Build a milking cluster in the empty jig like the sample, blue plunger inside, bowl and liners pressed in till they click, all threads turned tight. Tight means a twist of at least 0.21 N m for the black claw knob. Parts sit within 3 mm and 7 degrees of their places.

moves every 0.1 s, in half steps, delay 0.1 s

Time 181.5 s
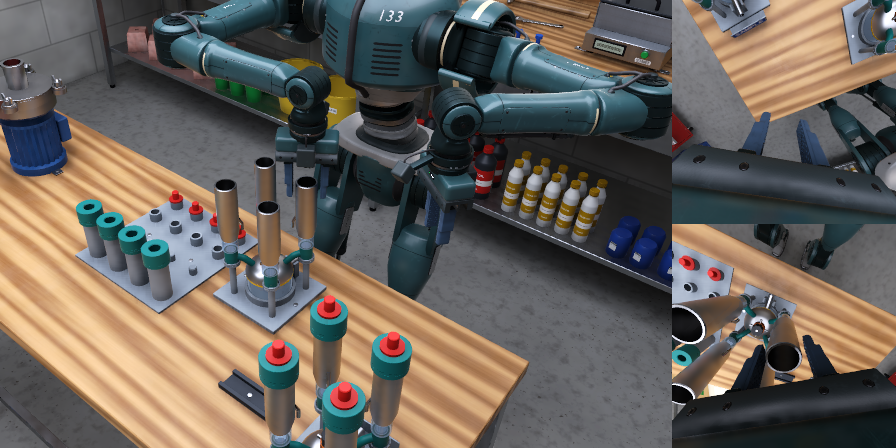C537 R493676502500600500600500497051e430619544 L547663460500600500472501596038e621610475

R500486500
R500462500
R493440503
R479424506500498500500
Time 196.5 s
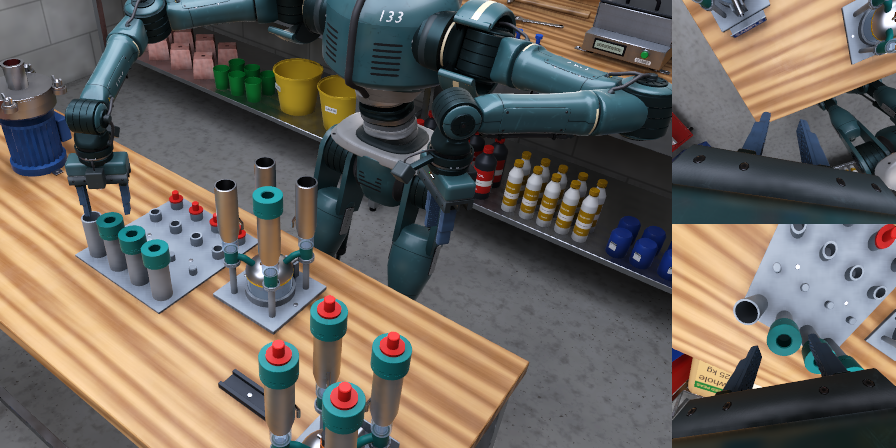C537 R391702516500600499599500514066e405626587 L547663460500600500472501596038e621610475

R500534497
R502532499
R500520500
hold
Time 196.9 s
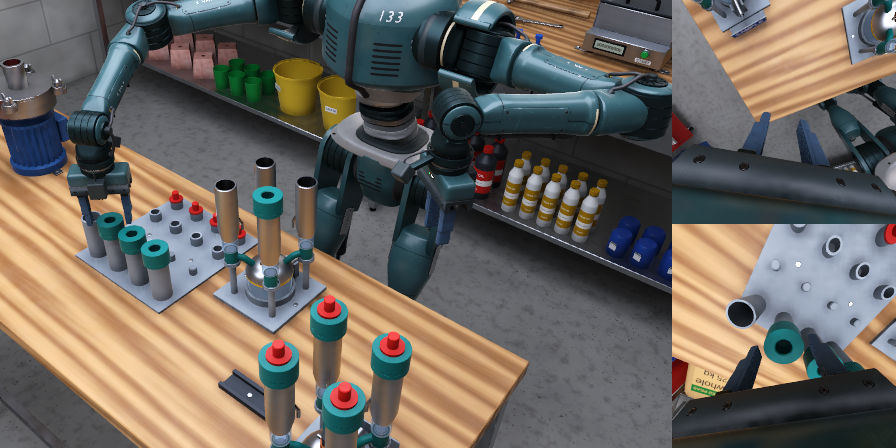C537 R391709515501600500599499514066e406629585 L547663460500600500472501596038e621610475

hold
R500500500500500500460
R500500500500500500460
R500500500500500500460
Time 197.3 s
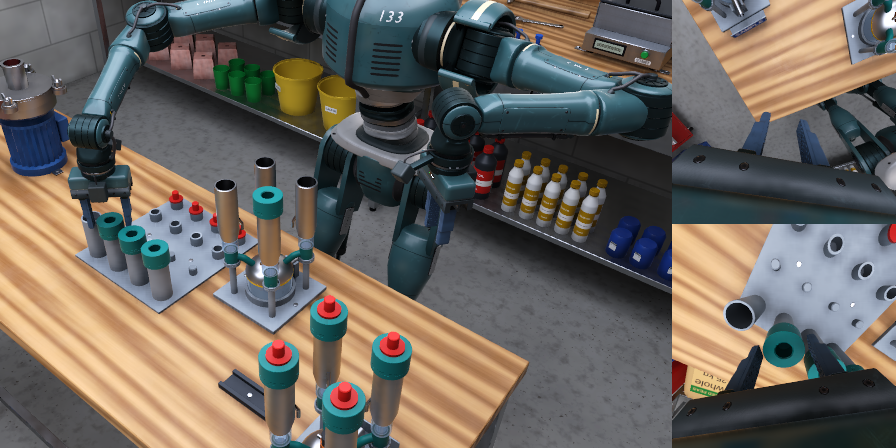C537 R391709515501600500599499514058e406629585 L547663460500600500472501596038e621610475

R500500500500500500460
R500500500500500500490
R500500500500500500490
R500498500500500500490
R500498500500500500490
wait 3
R500500500
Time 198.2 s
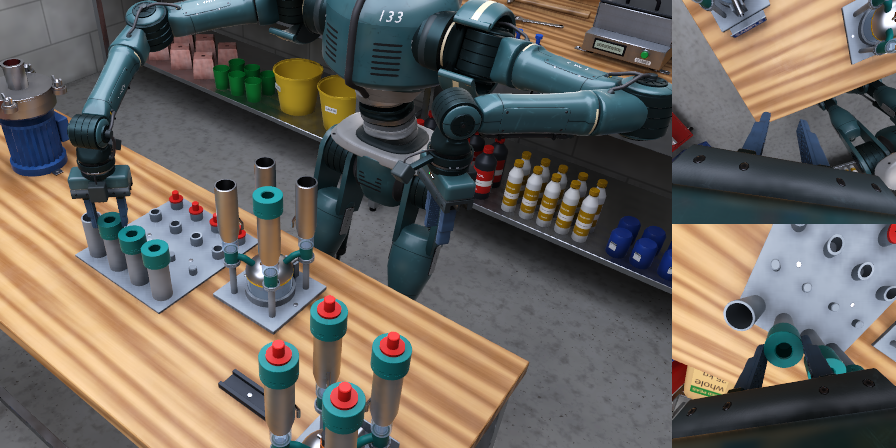C537 R391709515501600500599499514047e406629585 L547663460500600500472501596038e621610475

hold
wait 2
R500472500
R500440500
R500416500e493456516
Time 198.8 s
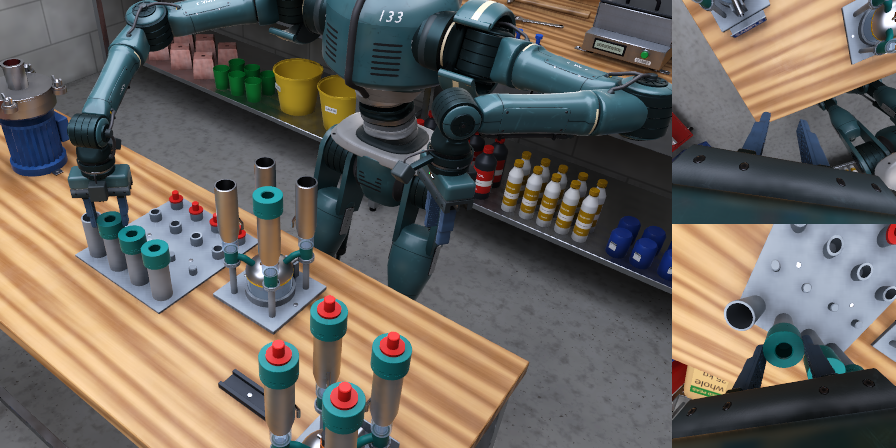C537 R391707515501600500599499514049e405628586 L547663459500600500472501596038e621610475

R503404500
R504398499
R510400497
R527406496
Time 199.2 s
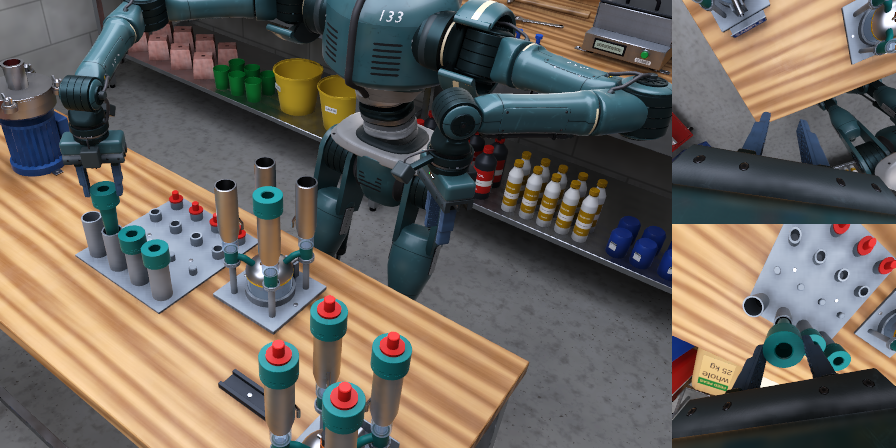C537 R392684515501600500599499514050e404616589 L547663460500600500472501596038e621610475

R549412494
R562420491
R571428489
R578436489
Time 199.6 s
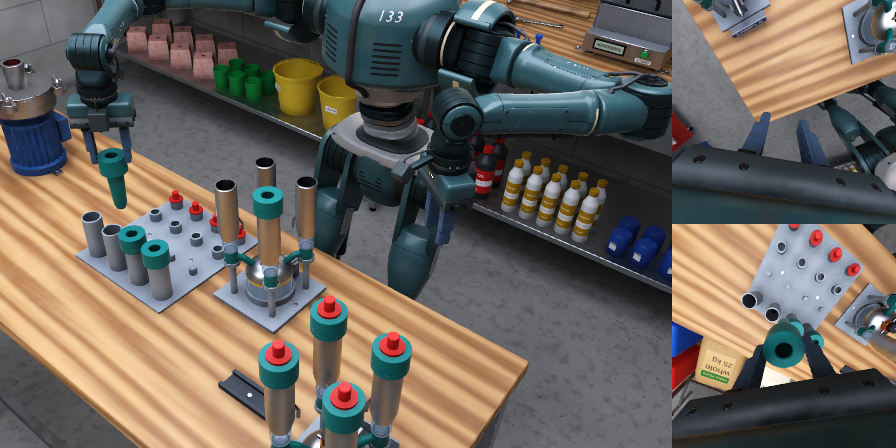C537 R403665514501600500599499514050e404610589 L547663460500600500472501596038e621610475

R582438488e508464481
R584442486e510464477
R585446488
R588450488
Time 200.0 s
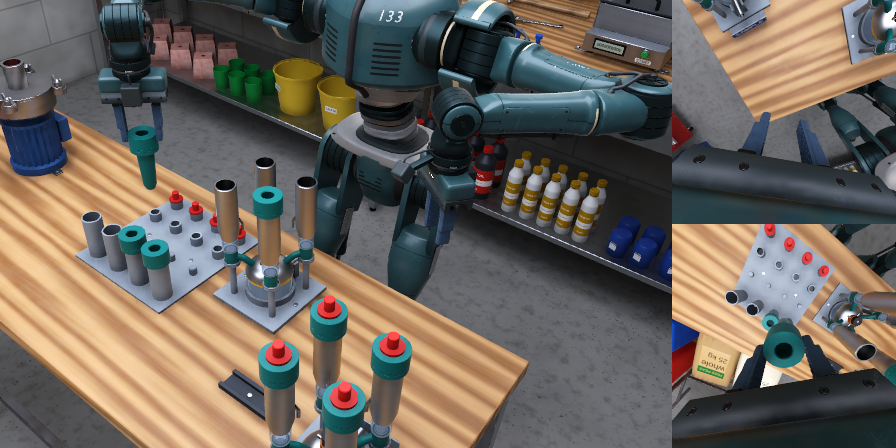C537 R421652511501600501599499514050e406603584 L547663460500600500472501596038e621610474

R590454487
R591456486
R592460487
R594462486
